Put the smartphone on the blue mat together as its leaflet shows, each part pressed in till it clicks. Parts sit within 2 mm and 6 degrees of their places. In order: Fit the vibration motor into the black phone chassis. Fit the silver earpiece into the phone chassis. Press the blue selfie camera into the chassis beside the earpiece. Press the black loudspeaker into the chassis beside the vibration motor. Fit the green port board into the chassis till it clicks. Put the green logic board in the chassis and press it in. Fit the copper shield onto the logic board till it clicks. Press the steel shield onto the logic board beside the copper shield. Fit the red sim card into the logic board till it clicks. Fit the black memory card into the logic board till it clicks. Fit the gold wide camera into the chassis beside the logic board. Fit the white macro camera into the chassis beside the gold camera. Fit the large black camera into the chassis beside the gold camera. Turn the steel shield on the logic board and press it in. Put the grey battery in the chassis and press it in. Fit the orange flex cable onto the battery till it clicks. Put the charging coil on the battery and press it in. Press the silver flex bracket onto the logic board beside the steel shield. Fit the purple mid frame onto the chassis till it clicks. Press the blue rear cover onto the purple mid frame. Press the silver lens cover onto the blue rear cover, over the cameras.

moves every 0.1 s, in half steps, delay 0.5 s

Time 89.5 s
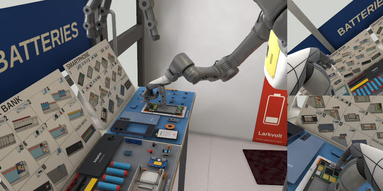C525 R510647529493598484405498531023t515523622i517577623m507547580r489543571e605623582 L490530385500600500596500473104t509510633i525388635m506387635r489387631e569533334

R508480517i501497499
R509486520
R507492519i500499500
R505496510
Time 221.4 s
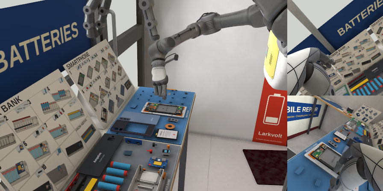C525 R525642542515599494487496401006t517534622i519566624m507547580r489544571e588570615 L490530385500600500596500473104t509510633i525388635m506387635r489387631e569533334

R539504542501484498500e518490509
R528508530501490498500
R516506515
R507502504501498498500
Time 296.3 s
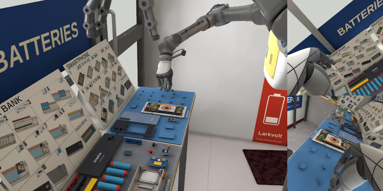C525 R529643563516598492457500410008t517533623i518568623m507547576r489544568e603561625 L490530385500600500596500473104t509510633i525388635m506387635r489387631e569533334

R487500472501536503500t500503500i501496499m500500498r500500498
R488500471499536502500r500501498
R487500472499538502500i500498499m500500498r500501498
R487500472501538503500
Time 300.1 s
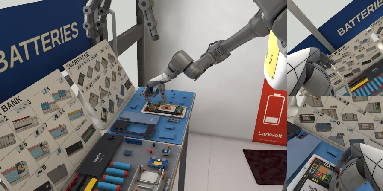C525 R510645533495598484404500529019t516526623i517575624m507547580r489544571e597605600 L490530385500600500596500473104t509510633i525388635m506387635r489387631e569533334

R502498504
hold
hold
R503500499t500501500i500498500
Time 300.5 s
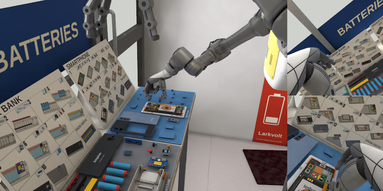C525 R511642536494598484404499529018t516527622i517575624m507547580r489544571e599604602 L490530385500600500596500473104t509510633i525388635m506387635r489387631e569533334

R502502497499500502500t501505500i501495500
R501504491501500503500
R500504488t501505500i501495500
R499506487501500503500t501505500i501495500
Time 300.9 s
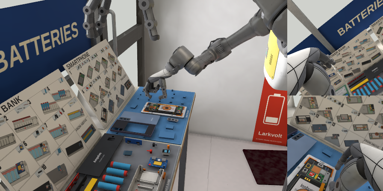C525 R511642537495599484404500529018t516527622i517575624m507547580r489544571e599603603 L490530385500600500596500473104t509510633i525388635m506387635r489387631e569533334

R498506489t501505500i500495500
R501508491501500503500t501505500i500495500
R502506494t501505500i500495500
R502506497t501504500i501495500
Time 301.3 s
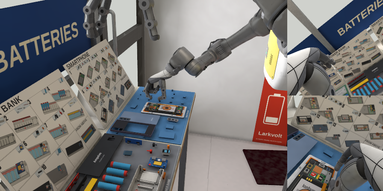C525 R511642536494598484404498529012t516531622i518571624m507547580r489544571e599604602 L490530385500600500596500473104t509510633i525388635m506387635r489387631e569533334

R503504499t501504500i501495500
R503504502t501504500i501495500
R503504502t500504501i500495500
R502506501t501504501i500495500
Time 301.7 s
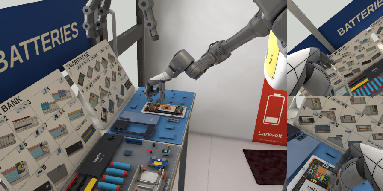C525 R510644533492598484404497529002t518537622i519564624m507547580r489544571e598606600 L490530385500600500596500473104t509510633i525388635m506387635r489387631e569533334

R502506501t500501500i500499499
R502508501t501504498i501496498m500500498r500500499
R503510502i501496498m500500497r500500497
R503512502m500500496
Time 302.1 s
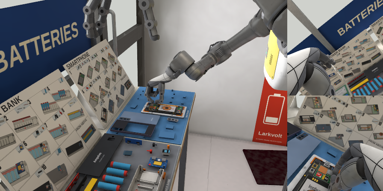C525 R510645533492598484404497529000t518542622i520558624m507547580r489544571e599607600 L490530385500600500596500473104t509510633i525388635m506387635r489387631e569533334

R504514500m500500497r500500497
R504514500m500500497r500501497e499500497
Re498500499
hold
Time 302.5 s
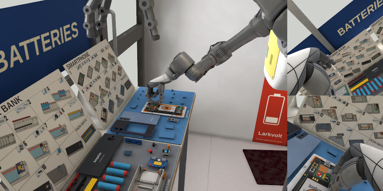C525 R510646533492598484404496529000t519544622i520557623m507547578r489544570e599607599 L490530385500600500596500473104t509510633i525388635m506387635r489387631e569533334

hold
R504506500
R504500500t500501500i500499500m500500501r500499501
R502490497500498500500t499496501i499505501m500500502r500499504
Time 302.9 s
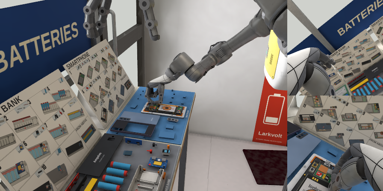C525 R510647533491598484404496529000t519544622i520556623m507547575r489544566e599607599 L490530385500600500596500473104t509510633i525388635m506387635r489387631e569533334

R499480490500492500500t499493501i499508501r500499505
R492474478501480498500m500500502
R489476469503468499500i499505500m499500502r500500502
R485480464503464499500m499500502r500500501
R483480463503464499500m500500502e460464503
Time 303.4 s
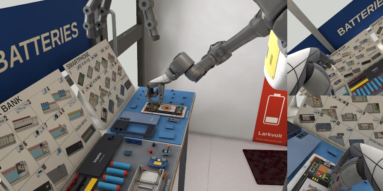C525 R510646533492598484404497529000t519544622i520556623m507547574r489545566e599607600 L490530385500600500596500473104t509510633i525388635m506387635r489387631e569533334

R483482463503464499500m500500502e458460502
R486482462503464499500m500500502
R486482462503464499500
R487482465502466501500
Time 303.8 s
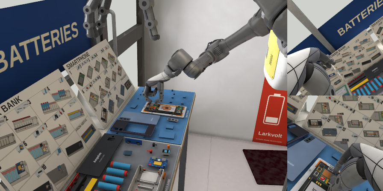C525 R509643529495599485401497516002t517537623i519564624m507547577r489544571e595603600 L490530385500600500596500473104t509510633i525388635m506387635r489387631e569533334

R491488480500478500500
R499494494
hold
hold
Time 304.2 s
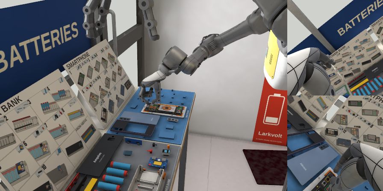C525 R505639520499599487401498489003t517537623i518565624m507547579r489544571e586596600 L490530385500600500596500473104t509510633i525388635m506387635r489387631e569533334

hold
hold
Rt500498501i500501502m500500501
Rt498491506i499512508m499501512
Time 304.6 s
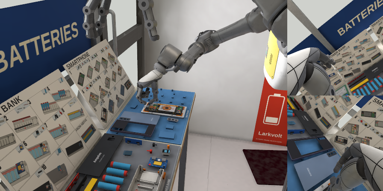C525 R503637516502599488404498473003t517537623i518566624m507547580r489544571e581591600 L490530385500600500596500473104t509510633i525388635m506387635r489387631e569533334

Rt495475512i501528513m498513536
Rt493463510i503536509m498543550
Rt494463504i507532503m500557542
Ri506516499m502550520
Ri504509498m502529503
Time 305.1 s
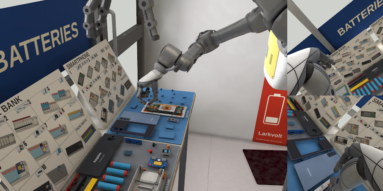C525 R503637516502599488404498473007t517535624i518569627m507546583r489544571e581591600 L490530385500600500596500473104t509510633i525388635m506387635r489387631e569533334

Rt499496499i502504499m501513499
hold
R500500496502494501500t501504500i500494500m500495500
R496500483502484501500t501506500m500492500
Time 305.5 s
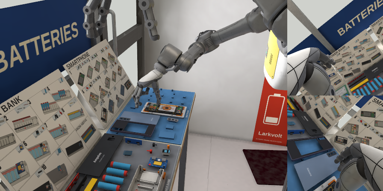C525 R503637516502599488404498473087t510497635i523607636m505593635r489544571e581591600 L490530385500600500596500473104t509510633i525388635m506387635r489387631e569533334

R491500473502476501500t501506500i500494500m500495500
R487500468502470501500t501505500i500496500m500495500
R486500467502468501500m500498500
R487500465502466501500t500505501i500496501m500496500r500500498
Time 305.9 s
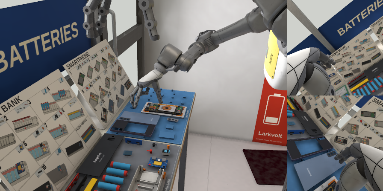C525 R503637516501599488404498473104t509490633i526613635m507612635r489544571e581591600 L490530385500600500596500473104t509510633i525388635m506387635r489387631e569533334

R487498465503466502500t500502500i500498500r500499500
R487498465503466502500t500504500i500498500r500500499
R487498465502466501500t500504500m500499500r500500498
R487500465502468501500t500499500i500501500r500500501
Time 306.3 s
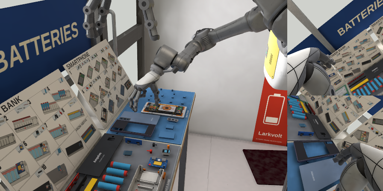C525 R500638510503599490410498456090t510498634i525604635m506604635r489544571e577588598 L490530385500600500596500473104t509510633i525388635m506387635r489387631e569533334

R487500465501468503500
R488500466501466503500r500500502e460464467
R488498466502466504500
R487498465502468504500
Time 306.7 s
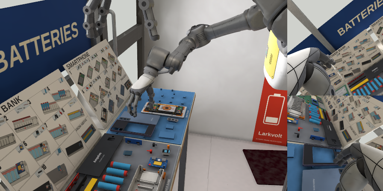C525 R497638502504600494424499435082t511502634i525600635m506602635r489543570e569582593 L490530385500600500596500473104t509510633i525388635m506387635r489387631e569533334

R488500464502468501500
R488502466502466501500
R489504469502468504500
R490506472501472503500
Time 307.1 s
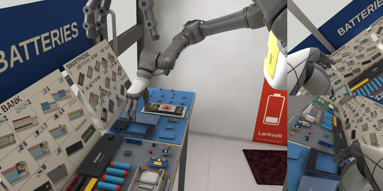C525 R494639495504600496443499418084t510501634i525601636m506601635r489543571e560575587 L490530385500600500596500473104t509510633i525388635m506387635r489387631e569533334

R495506478501480503500
hold
hold
hold
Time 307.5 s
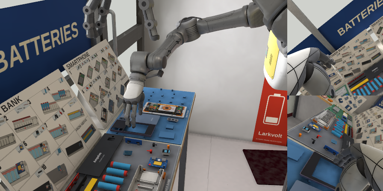C525 R490640487503600499465500406084t510501634i525601636m506601635r489543571e553570578 L490530385500600500596500473104t509510633i525388635m506387635r489387631e569533334

hold
hold
R501500503
hold
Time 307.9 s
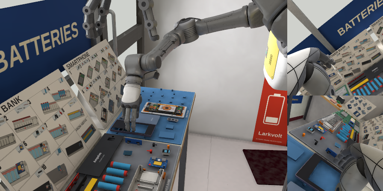C525 R489641483502600500476500403084t510501634i525601636m506601635r489543571e550570572 L490530385500600500596500473104t509510633i525388635m506387635r489387631e569533334

R503498502
hold
hold
R501506498500504500500
R498514496500506500500
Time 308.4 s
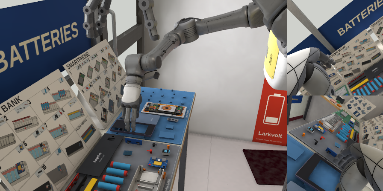C525 R489641484502600500475500403084t510501634i525601636m506601635r489543571e550570572 L490530385500600500596500473104t509510633i525388635m506387635r489387631e569533334

R499514497
R502510501
R503510502
R503508502
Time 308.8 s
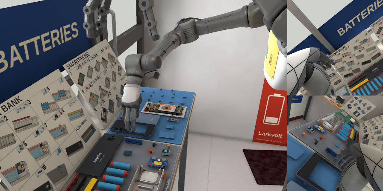C525 R489641484502600500475500403084t510501634i525601636m506601635r489543571e550570572 L490530385500600500596500473104t509510633i525388635m506387635r489387631e569533334

R502504501
hold
hold
Rt500501500i500499500m500498500
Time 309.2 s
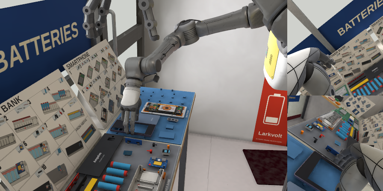C525 R488644483502600500473500404084t510501634i525601636m506601635r489543571e550572570 L490530385500600500596500473104t509510633i525388635m506387635r489387631e569533334

Rt500503500
Rt500508500i500497500m500496500r500501497
R504498498t500509500i500496500m500496500r500500497
R502500497t500499500i500499500m501500500r500500501
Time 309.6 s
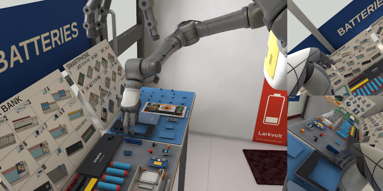C525 R488645483502600500473500404084t510501634i525601636m506601635r489543571e550573570 L490530385500600500596500473104t509510633i525388635m506387635r489387631e569533334

R502502497
Rm500501500
Rt500499500
Rt500501500i500499500m500498500
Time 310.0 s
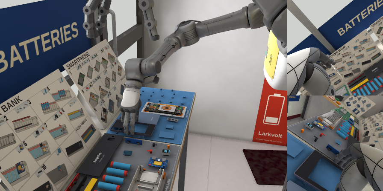C525 R488645483502600500473500404079t511504634i525599635m506599635r489544569e550573570 L490530385500600500596500473104t509510633i525388635m506387635r489387631e569533334

Rt501505500i500495500m500494500
Rt501509500i500492500m500491500
Rt500501500i500496500m499500500
Rt500505501i500499500m500499500r500500499
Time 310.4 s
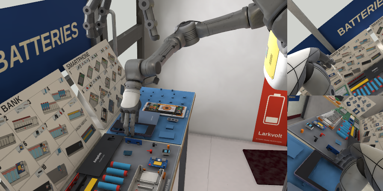C525 R488646482502600500473500404081t511502634i525599635m507600635r489544572e550573569 L490530385500600500596500473104t509510633i525388635m506387635r489387631e569533334

Rt500511501i500498501m500497500r500500497
Rt501511501
Rt500510500i500496500r500500497
Rt500509500m500495500r500500497
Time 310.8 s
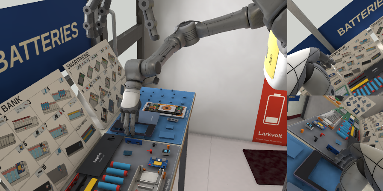C525 R488646482502600500473500404078t511503634i525596635m507596635r489544572e550573569 L490530385500600500596500473104t509510633i525388635m506387635r489387631e569533334

Rt500509500r500500497
R502496501t500509500r500500497
R502492501t500509500r500501497
R502490501t500509500r500501497
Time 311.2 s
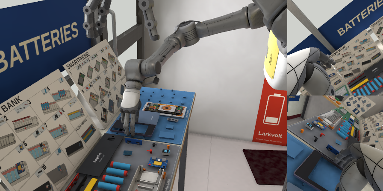C525 R488646482502600500473500404078t511504634i526598636m507598635r489544569e550573569 L490530385500600500596500473104t509510633i525388635m506387635r489387631e569533334

R504488500
R504484500t500509500r500501497
R503482502t500509500
R503484502t500509500e494486498
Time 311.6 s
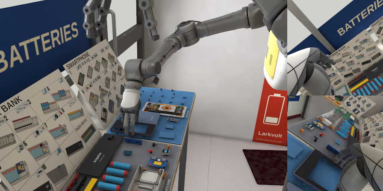C525 R488645482502600500473500404078t511504634i526597635m507598636r489544565e550573569 L490530385500600500596500473104t509510633i525388635m506387635r489387631e569533334

R502488501t500509501r500501499
hold
hold
R503498502
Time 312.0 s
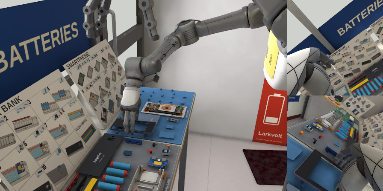C525 R488643482502600500473500404078t511504634i526597635m507598636r489545562e550572570 L490530385500600500596500473104t509510633i525388635m506387635r489387631e569533334

R505498503
R511496512
R519494522
R531494537
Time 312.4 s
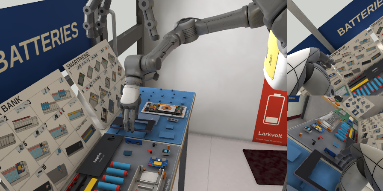C525 R488641482502600500473500404078t511504634i526597635m507597636r489546560e549570570 L490530385500600500596500473104t509510633i525388635m506387635r489387631e569533334

R542496549
R555498562
R563498572
R564498577
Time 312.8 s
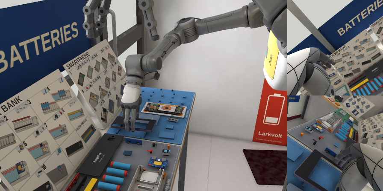C525 R490641484502600500473500404078t511504634i526597635m507597636r489546560e550570573 L490530385500600500596500473104t509510633i525388635m506387635r489387631e569533334

R566500578e552486574
R566500578
R566500576
R559500567
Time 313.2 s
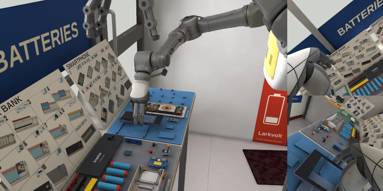C525 R498641494501600500473500404078t511504634i526597635m507597636r489546560e556569583 L490530385500600500596500473104t509510633i525388635m506387635r489387631e569533334

R550500559
R537504543
R525508528
R515506514
